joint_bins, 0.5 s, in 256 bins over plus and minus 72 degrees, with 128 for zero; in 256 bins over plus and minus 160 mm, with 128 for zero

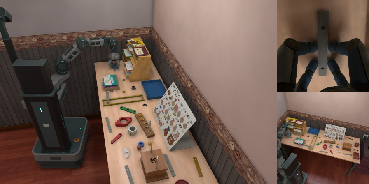R joints 28 39 44 61 0 75 66, 397 -534 18, 0 0 -100, -69 -72 0, 39, tips 0 -29 157, 29 0 157, 0 29 157, -29 0 157. Torso joints 440. Base. Camera -1537 -754 1184, 79 -1 -61, 0 -100 1

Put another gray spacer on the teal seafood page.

128 128 128 128 128 128 128 40 128 133 128 124 128 128 128 124 128 132 128 128 128 128 128 128
